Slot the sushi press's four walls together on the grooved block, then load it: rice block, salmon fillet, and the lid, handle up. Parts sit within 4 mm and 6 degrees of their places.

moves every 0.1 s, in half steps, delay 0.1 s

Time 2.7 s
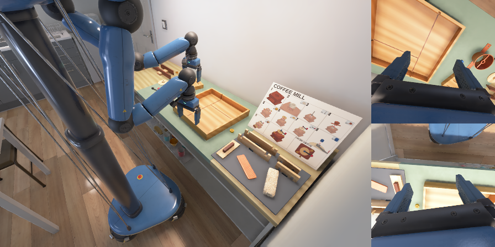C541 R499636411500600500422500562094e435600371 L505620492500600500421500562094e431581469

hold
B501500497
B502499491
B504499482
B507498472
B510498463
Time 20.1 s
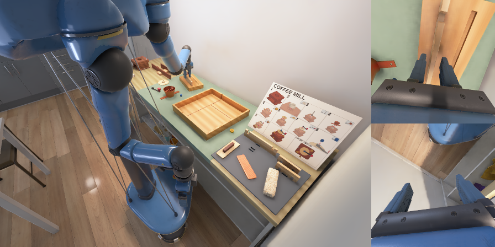C541 R494663329500600500515500599094e427628365 L497666593500600500593500538032e479611515

L531466446
L542474423
L548482410
L550490407500498500500
L550496407500496500500
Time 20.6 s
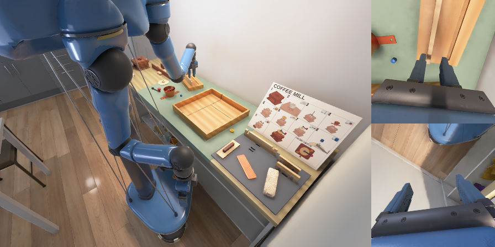C541 R494663329500600500515500599094e427628365 L508658575500600501592499538032e481619503

L550500407500496500500
L550502407502496496500
L552502407504496495500
L553500406504496495500
L553500406503496495500
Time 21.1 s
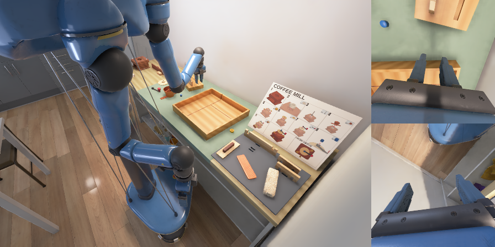C541 R494663329500600500515500599094e427628365 L522658549502600504591496542032e481627485

L552500407503494495500
L552500407500494496500
L552500407498496495500
L552502407498496495500
L550502407497496496500
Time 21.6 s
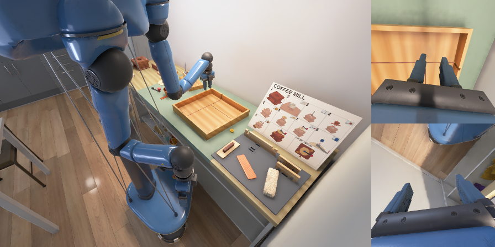C541 R494663329500600500515500599094e427628365 L536658523506600506589491546032e478630471

L551500405496496498500
L552500407496496498500
L552500407496496498500
L553500406496496498500
L553500406495496497500
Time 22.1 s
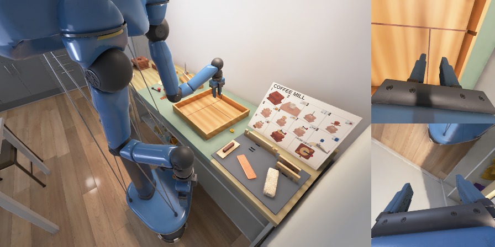C541 R494663329500600500515500599094e427628365 L550658497508600504587491549032e478631465

L553500406494496499500
L551500405496496500500
L550500407497496501500
L552500407496496503500
L552500407496496505500
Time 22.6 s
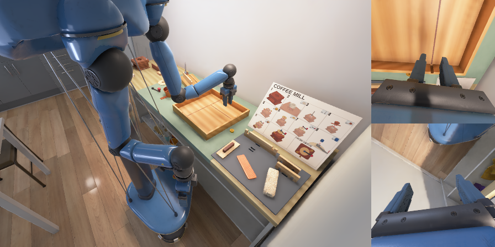C541 R494663329500600500515500599094e427628365 L564658471507600502584493553032e485630462

L551500405496496505500
L551500405497496505500
L550500407499496506500
L550498407499496506500
L550498407498496504500
